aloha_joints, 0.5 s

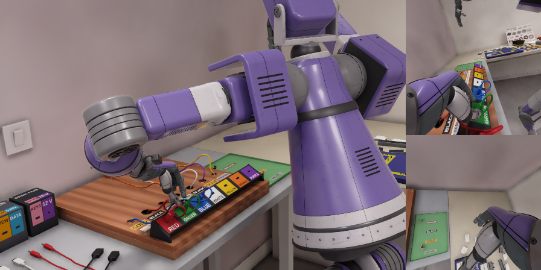R joints 135 27 -98 18 -87 105 -171, 562 -368 437, -44 18 -88, 83 -29 -47, 96, tips 15 -12 123, 21 106 124, 4 106 125, -13 107 122. L joints 90 101 -104 128 132 -39 -57, 254 244 120, -20 -35 -92, -60 78 -17, 10, tips 15 -29 125, 15 -65 125, 7 -43 75, -10 -40 66. Torso joints 489. Base. Camera -771 824 645, 80 -52 -29, -55 -83 -5
[1.576, 1.768, -1.817, 2.228, 2.305, -0.677, -1.000, 0.11, 0.015, -0.029, 0.125, 0.015, -0.065, 0.125, 0.007, -0.043, 0.075, -0.010, -0.040, 0.066, 2.359, 0.473, -1.718, 0.307, -1.521, 1.838, -2.977, 1.00, 0.015, -0.012, 0.123, 0.021, 0.106, 0.124, 0.004, 0.106, 0.125, -0.013, 0.107, 0.122, 0.489, 0.000, 0.000, 0.000]

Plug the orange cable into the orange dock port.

[1.545, 1.727, -1.866, 2.219, 2.305, -0.602, -1.046, 0.11, 0.015, -0.029, 0.125, 0.015, -0.065, 0.125, 0.007, -0.043, 0.075, -0.010, -0.040, 0.066, 2.359, 0.473, -1.718, 0.305, -1.521, 1.838, -2.978, 1.00, 0.015, -0.012, 0.123, 0.021, 0.106, 0.124, 0.004, 0.106, 0.125, -0.013, 0.107, 0.122, 0.489, 0.000, 0.000, 0.000]
